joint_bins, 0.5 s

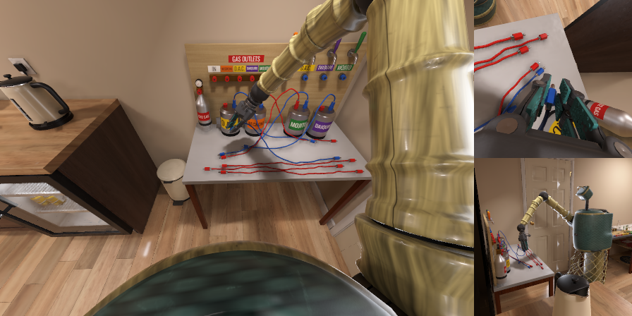R joints 133 10 13 94 29 -40 26, 821 -66 196, 6 56 -83, 71 56 43, 19. Torso joints 557. Base. Camera 130 -9 687, 69 -8 -72, -12 -99 0

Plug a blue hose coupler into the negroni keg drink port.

144 130 118 122 92 128 88 0 128 128 128 128
